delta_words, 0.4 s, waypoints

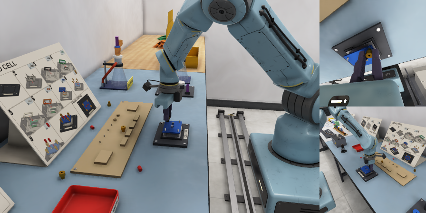R 33 400 848, -1 100 0, 37 0 93, 15. Base. Camera 459, 0 40 92, 100 -1 0

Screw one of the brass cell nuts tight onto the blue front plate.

R right 2 down 1 near 3 cw 30 close 10 B500500500
